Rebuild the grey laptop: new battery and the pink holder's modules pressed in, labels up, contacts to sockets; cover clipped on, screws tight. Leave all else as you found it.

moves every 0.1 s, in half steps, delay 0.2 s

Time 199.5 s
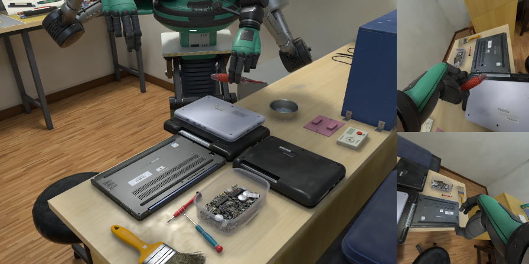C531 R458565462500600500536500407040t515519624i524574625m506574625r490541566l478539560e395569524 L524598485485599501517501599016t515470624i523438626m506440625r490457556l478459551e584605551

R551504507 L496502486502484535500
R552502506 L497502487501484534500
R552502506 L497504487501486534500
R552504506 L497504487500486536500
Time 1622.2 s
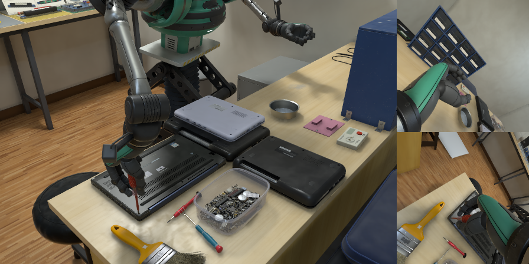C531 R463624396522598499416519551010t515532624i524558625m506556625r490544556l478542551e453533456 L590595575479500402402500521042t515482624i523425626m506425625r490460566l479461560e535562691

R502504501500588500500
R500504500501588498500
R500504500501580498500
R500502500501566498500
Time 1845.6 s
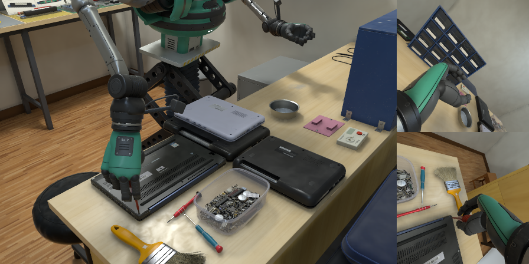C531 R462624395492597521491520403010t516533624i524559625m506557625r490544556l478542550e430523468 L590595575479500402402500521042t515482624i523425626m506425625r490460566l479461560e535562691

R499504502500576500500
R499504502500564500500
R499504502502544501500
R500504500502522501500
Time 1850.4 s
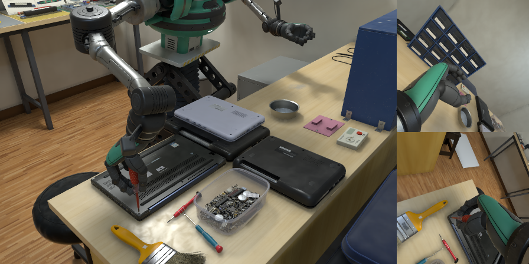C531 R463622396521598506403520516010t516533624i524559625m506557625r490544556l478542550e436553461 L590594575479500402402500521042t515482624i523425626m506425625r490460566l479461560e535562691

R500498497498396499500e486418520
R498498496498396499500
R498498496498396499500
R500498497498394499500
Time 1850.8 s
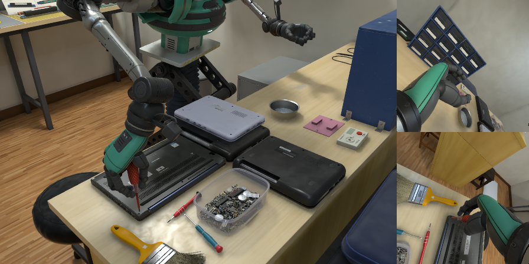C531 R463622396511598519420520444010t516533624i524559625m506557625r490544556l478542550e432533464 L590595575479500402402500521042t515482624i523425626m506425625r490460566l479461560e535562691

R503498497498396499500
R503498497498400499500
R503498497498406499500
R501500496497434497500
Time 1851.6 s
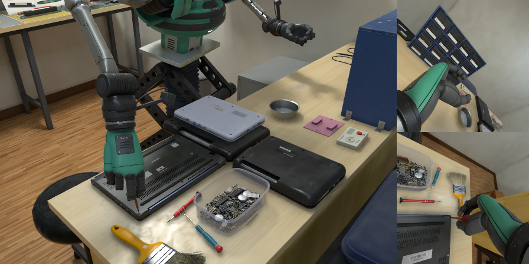C531 R462623395485598516528520406010t516533624i524559625m506557625r490544556l478542550e427523471 L590594575478500402402500522042t515482624i523425626m506425625r490460566l479461560e535562691

hold
R500504500
R499508502
R499508502
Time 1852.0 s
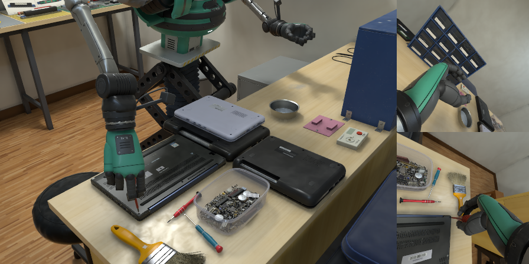C531 R462623395485598516528520406010t516533624i524559625m506557625r490544556l478542550e427523471 L590595575478500402402500522042t515482624i523425626m506425625r490460566l479461560e535562691

R500506500
R500504500
hold
hold
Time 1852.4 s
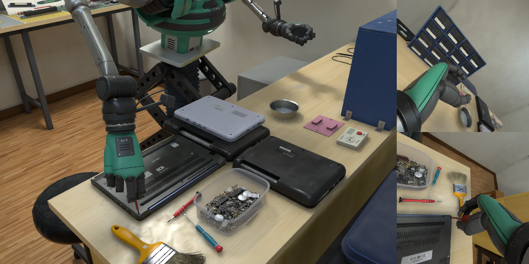C531 R462624395485598516528520406010t516533624i524559625m506557625r490544556l478542550e427524470 L590594575479500402402500521042t515482624i523425626m506425625r490460566l479461560e535562691

R502502501
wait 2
R500502500500502500500
R500502500501514498500
R500504503503530500500
R500504503502546501500
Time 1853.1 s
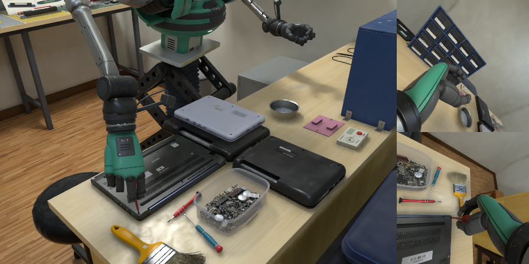C531 R462624395486598516526520406010t516533624i524559625m506557625r490544556l478542550e427524470 L590594575479500402402500521042t515482624i523425626m506425625r490460566l479461560e535562691

R500504503502558501500
R500506503502572501500
R499506502502582501500
R499504502502584501500
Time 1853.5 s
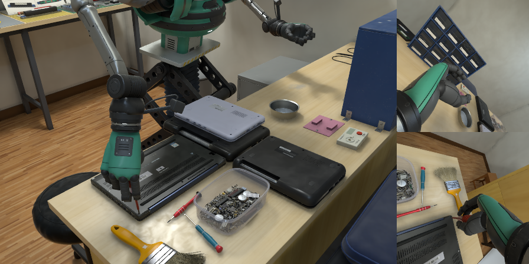C531 R462624395492597521492520402010t516533624i524559625m506557625r490544556l478542550e429523469 L590595575479500402402500521042t515482624i523425626m506425625r490460566l479461560e535562691

R499504502500580500500
R499506502500570500500
R499504502502556501500
R499504502503532500500
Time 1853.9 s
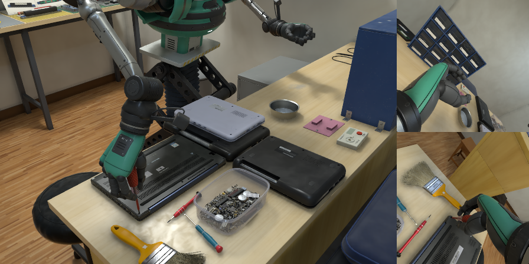C531 R462624395505598521439520423010t516533624i524559625m506557625r490544556l478542550e432528466 L590595575479500402402500521042t515482624i523425626m506425625r490460566l479461560e535562691

hold
R500504500500502500500
hold
hold
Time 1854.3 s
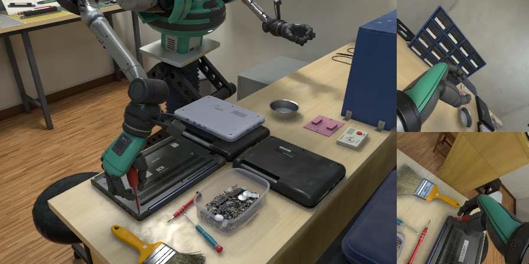C531 R462624396509597520425520437010t516533624i524559625m506557625r490544556l478542550e432532464 L590595575479500402402500521042t515482624i523425626m506425625r490460566l479461560e535562691

R500504500500504500500
R499506502500516500500
R499504502502530501500
R500504503503544500500
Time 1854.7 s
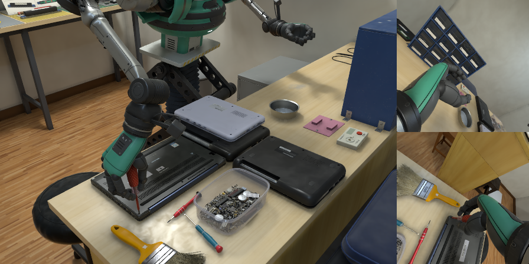C531 R462624396510598520424520439010t516533624i524559625m506557625r490544556l478542550e433532464 L590595575479500402402500521042t515482624i523425626m506425625r490460566l479461560e535562691

R500504503501558498500
R500504503500572500500
R500504503502582501500
R500504503502584501500
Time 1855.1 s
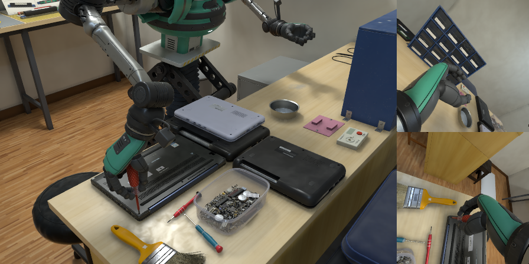C531 R462624396516597515407520469010t516533624i524559625m506557625r490544556l478542550e433538462 L590594575478500402402500522042t515482624i523425626m506425625r490460566l479461560e535562691

R500504503500582500500
R500504503500572500500
R500504503503556500500
R500504503503532500500
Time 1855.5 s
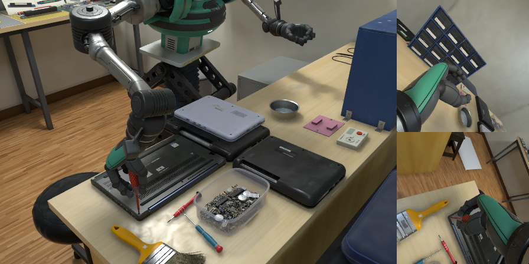C531 R463624396522598503406520526010t516533624i524559625m506557625r490544556l478542550e436555461 L590595575478500402402500522042t515482624i523425626m506425625r490460566l479461560e535562691

hold
hold
R500504500500502500500
R500504500500516500500
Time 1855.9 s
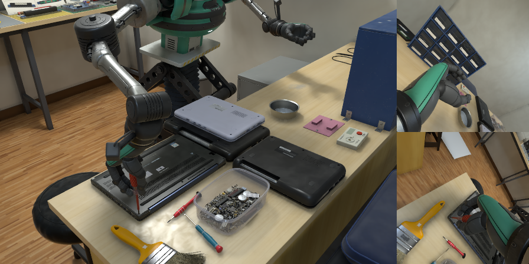C531 R463624396522597500413520544010t516533624i524559625m506557625r490544556l478542550e439560460 L590595575479500402402500521042t515482624i523425626m506425625r490460566l479461560e535562691

R500504500500530500500
R502506501500546500500
R502504501500558500500
R501504498503572500500
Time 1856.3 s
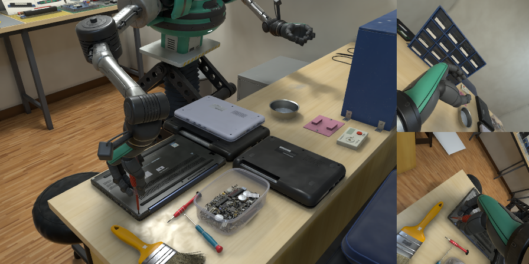C531 R463624396522597496420520556010t516533624i524559625m506557625r490544556l478542550e440561460 L590595575479500402402500521042t515482624i523425626m506425625r490460566l479461560e535562691

R501504498503582500500
R503506500500584500500
R503504500500582500500
R500504500501572498500
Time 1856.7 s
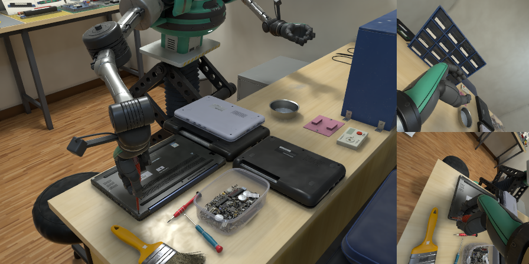C531 R463624396517597486460520589010t516533624i524559625m506557625r490544556l478542550e444565459 L590595575479500402402500521042t515482624i523425626m506425625r490460566l479461560e535562691

R500504500501556498500
R500504500500532500500
hold
hold
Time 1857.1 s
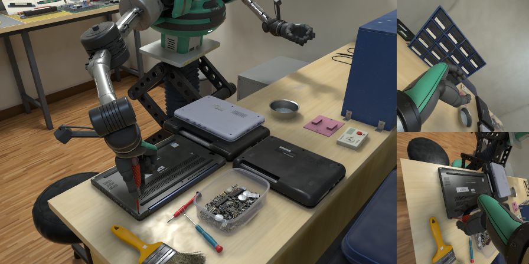C531 R463624396509597479504520598010t516533624i524559625m506557625r490544556l478542550e443565460 L590595575479500402402500521042t515482624i523425626m506425625r490460566l479461560e535562691

R500492500
R498484499502494501500
R498484499500458500500
R500492500500418500500
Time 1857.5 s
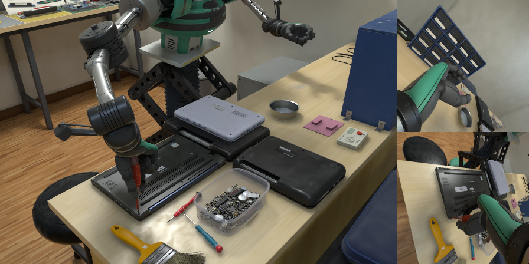C531 R463624396508597479505520598010t516533624i524559625m506557625r490544556l478542550e442565460 L590595575478500402402500522042t515482624i523425626m506425625r490460566l479461560e535562691

R500498500500398500500
R498500499500394500500
R497500497499394502500
R497500497499394502500
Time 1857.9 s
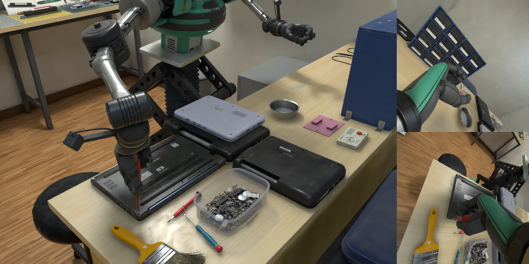C531 R464622396519597488451520585010t516533624i524559625m506557625r490544556l478542550e444563459 L590595575479500402402500521042t515482624i523425626m506425625r490460566l479461560e535562691

R498498499500394500500
R500498497500394500500
R500500497500394500500
R500500497500394500500
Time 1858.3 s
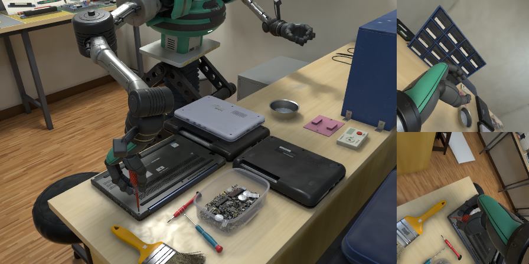C531 R463622396522597504405520526010t516533624i524559625m506557625r490544556l478542550e438557460 L590594575479500402402500521042t515482624i523425626m506425625r490460566l479461560e535562691

R501498498500394500500
R501498498498396499500
R500498497500396497500
R498498496500396497500
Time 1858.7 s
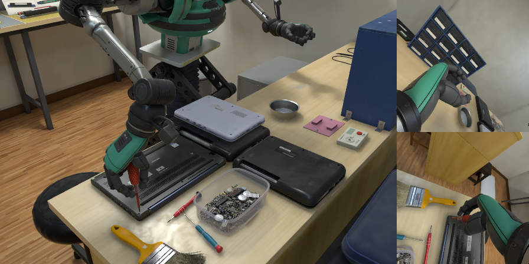C531 R463622396512597519415520452010t516533624i524559625m506557625r490544556l478542550e433539463 L590594575479500402402500521042t515482624i523425626m506425625r490460566l479461560e535562691

R500498497498396499500
R501498496498396499500
R503498497498398499500
R503498497497404497500t502518494i499493498
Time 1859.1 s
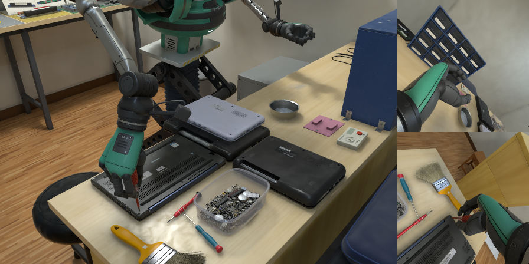C531 R462623395495597523472521406010t516533624i524559625m506557625r490544556l478542550e431525467 L590594575479500402402500521042t515482624i523425626m506425625r490460566l479461560e535562691

R500498497497436497500
R498498496497474497500
R501500498498494499500
hold
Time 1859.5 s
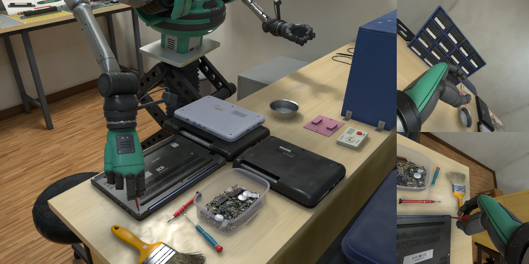C531 R462622395484597517527521406010t516533624i525559625m506557625r490544556l478542551e427523470 L590594575478500402402500522042t515482624i523425626m506425625r490460566l479461560e535562691

hold
R500502500
R499506502
R499508502
R500508500
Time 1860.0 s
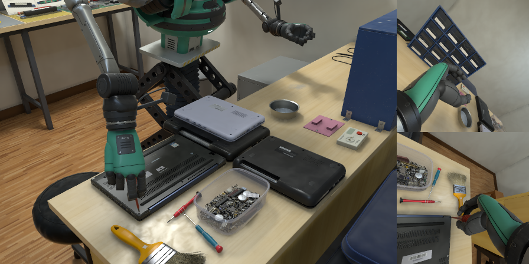C531 R462623395485597516528520406010t516533624i525559625m506557625r490544556l478542551e427523470 L590595575478500402402500522042t515482624i523425626m506425625r490460566l479461560e535562691

hold
hold
hold
R499502502
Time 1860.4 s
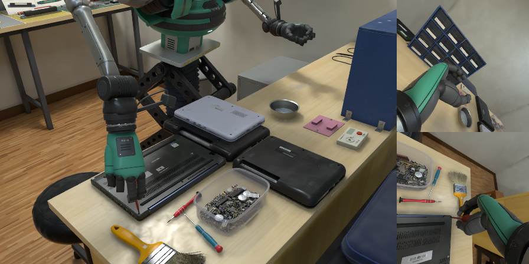C531 R462624395485598516528520406010t516533624i525559625m506557625r490544556l478542550e427524470 L590595575479500402402500521042t515482624i523425626m506425625r490460566l479461560e535562691

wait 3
R499502502502508501500
R499504502503522500500
R499504502503538500500
R497504503502552501500
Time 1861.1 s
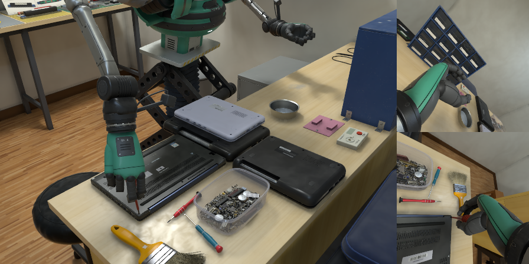C531 R462624395485597517526520406010t516533624i525559625m506557625r490544556l478542551e427523470 L590594575479500402402500521042t515482624i523425626m506425625r490460566l479461560e535562691

R497504503502566501500
R497506503502578501500
R499506502502584501500
R500504503502584501500
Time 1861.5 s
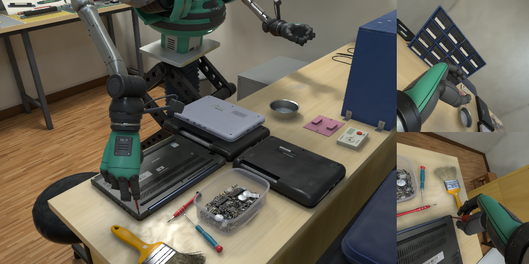C531 R462624395492597521491521403010t516533624i525559625m506557625r490544556l478542551e430523468 L590595575479500402402500521042t515482624i523425626m506425625r490460566l479461560e535562691

R500504503502576501500
R500504500502564501500
R500506500502544501500
hold
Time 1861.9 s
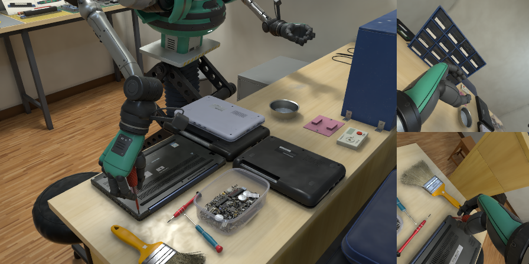C531 R462624396505597522439520424010t516533624i525559625m506557625r490544556l478542550e432528465 L590595575479500402402500521042t515482624i523425626m506425625r490460566l479461560e535562691

R500504500500506500500
hold
hold
R500506500502508501500
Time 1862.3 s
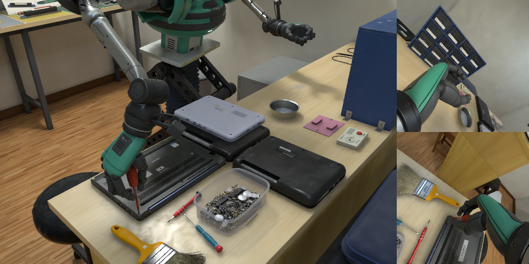C531 R462624396509597521425520437010t516533624i525559625m506557625r490544556l478542550e433532464 L590595575479500402402500521042t515482624i523425626m506425625r490460566l479461560e535562691

R500504500502520501500
R502504501500536500500
R502504501500552500500
R502504501500566500500
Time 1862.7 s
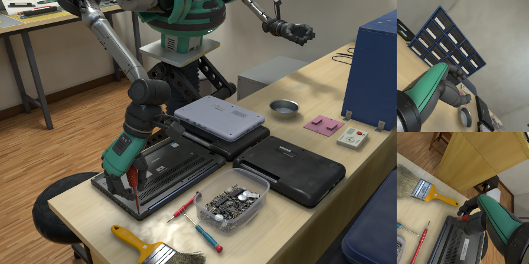C531 R462624396510597520421520443010t516533624i525559625m506557625r490544556l478542550e433534463 L590595575479500402402500521042t515482624i523425626m506425625r490460566l479461560e535562691

R500504503501578498500
R500504503501584498500
R500504503500584500500
R500504503502576501500
